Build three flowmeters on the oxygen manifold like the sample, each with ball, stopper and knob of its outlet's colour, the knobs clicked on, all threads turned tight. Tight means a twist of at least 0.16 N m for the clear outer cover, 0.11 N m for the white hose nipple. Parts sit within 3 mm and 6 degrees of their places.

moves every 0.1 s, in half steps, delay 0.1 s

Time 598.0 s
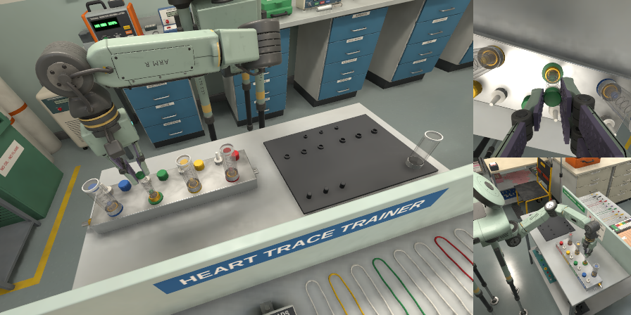C545 R431588333500600500415500448018e508542378

hold
hold
hold
hold
R502486500
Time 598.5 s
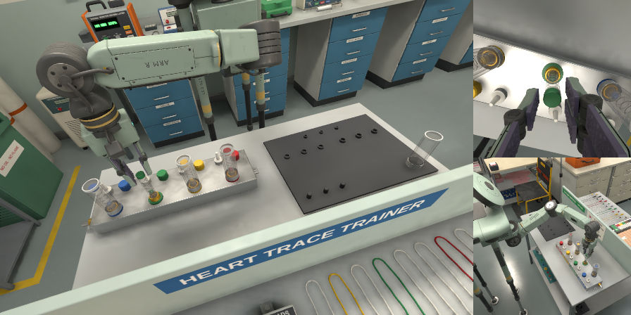C545 R431588333500600500415500448029e508542378

R508470501
R526458504
R548458505500500500521
R578472508
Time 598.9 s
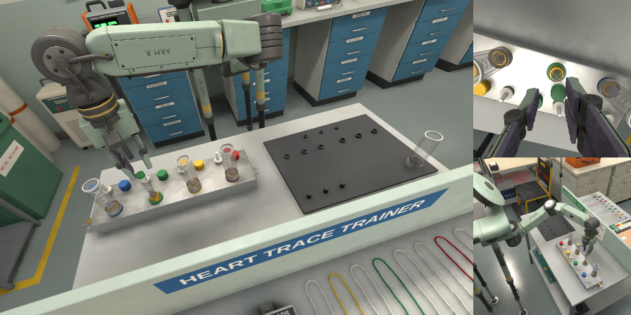C545 R433583333500600500415500448029e509539379

R599488511
R611498513e592506536
R613502513e589512540
R615504514
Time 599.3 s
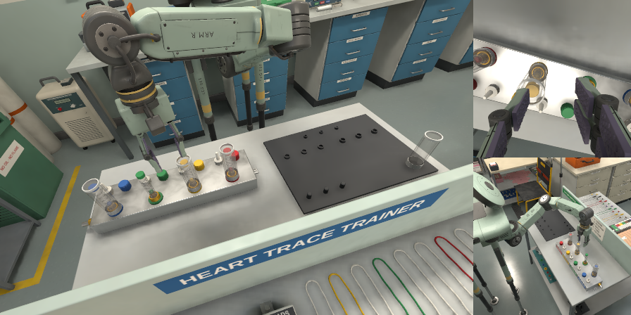C545 R455579336500600500415499448050e525538386

R611504515
R615502514
R615504514
R613504513
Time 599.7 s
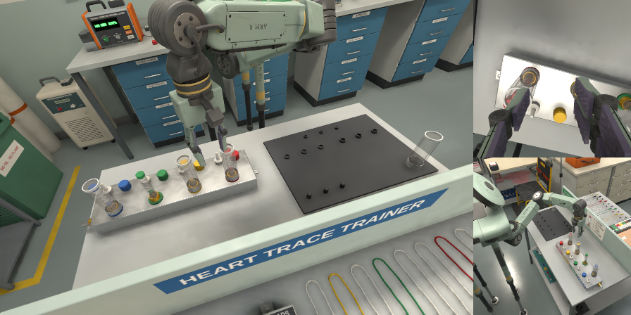C545 R479580339499600500415499448050e543540397

R615504514
R611504513e555520553
R613506513e552524555
R613508513
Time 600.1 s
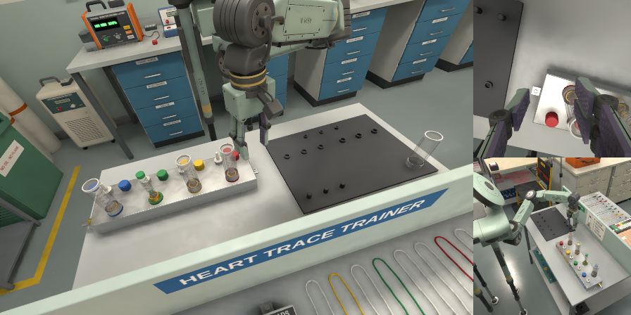C545 R503581342499600500415499448050e556544409

R613506513
R611506515
R613508513e528502555
R615508514e523492560
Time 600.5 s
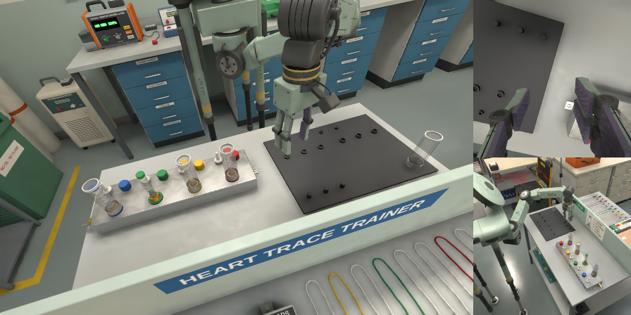C545 R527582345499600500415499448050e565548420

R611506513e518494551
R613506513
R613506513
R615508516
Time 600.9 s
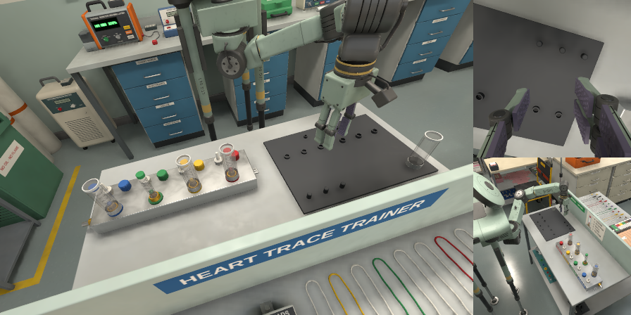C545 R551583348499600500415500448050e569548431

R615508516
R615508514
R613506513
R613506513
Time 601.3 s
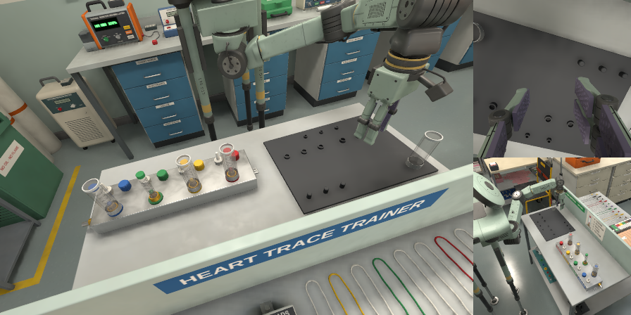C545 R575585351499600500415499448050e572550437

R613508513
R613508513
R611508513
R600512509
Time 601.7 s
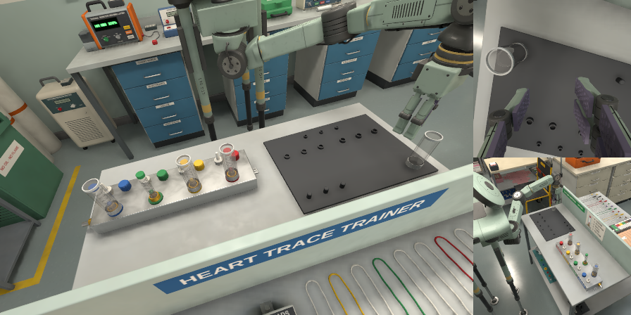C545 R599587354499600500415499448050e572552436

R584518509
R554522504
R528518500
R512512498
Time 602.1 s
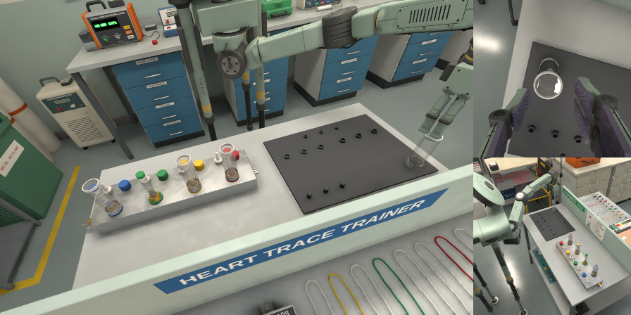C545 R614590356499600500415499448050e571553431

R502504498
hold
hold
hold
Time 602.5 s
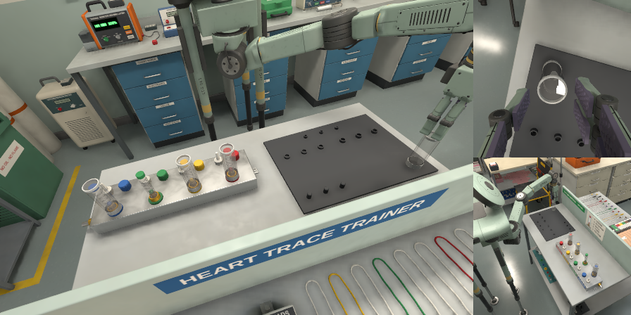C545 R615591356500600500415500448050e571554431

hold
R500520500
R500540500
R500550500
R500544500
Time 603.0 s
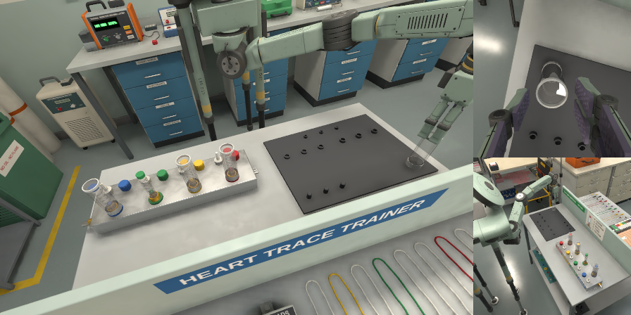C545 R615595356500600500415500448050e572556432

R500540500
R500534500
R500526500
R500516500
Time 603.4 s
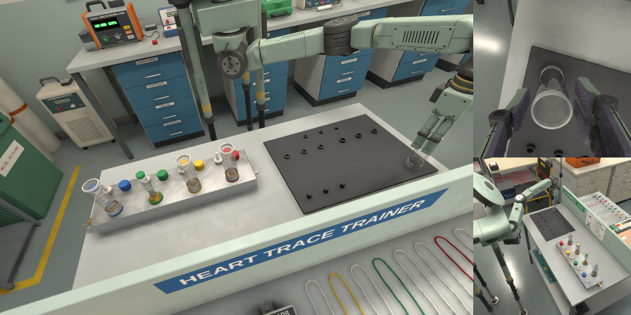C545 R615604355500600500415500448050e574560434

hold
hold
R502500500500500500479
hold
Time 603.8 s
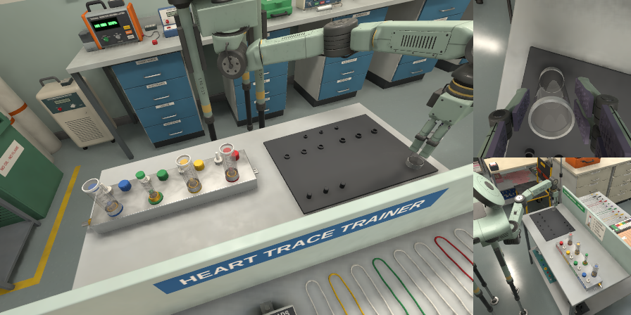C545 R615606355500600500415500448050e574561434

R500500500
hold
hold
hold
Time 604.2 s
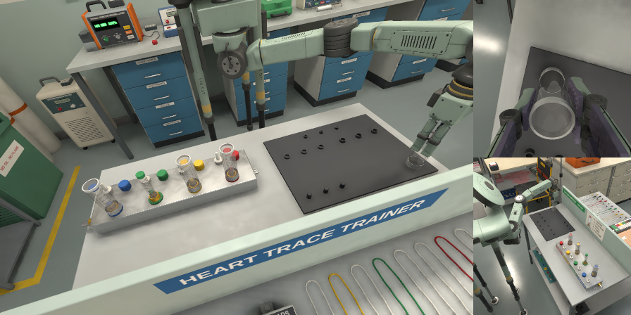C545 R615606355500600500415500448035e574561434

hold
R500500500500500500493
R500500500500500500504
hold
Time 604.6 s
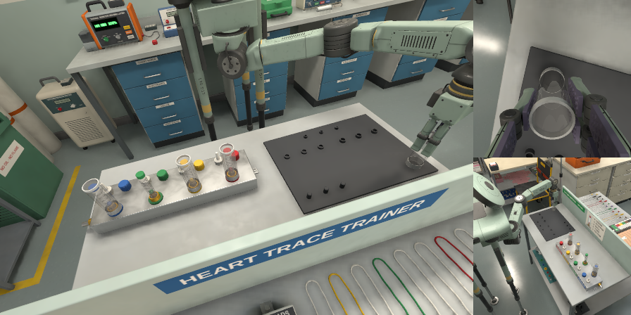C545 R615606355500600500415500448035e574561434

hold
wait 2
R494488499
R486476498500498500500
R464462497500496500500
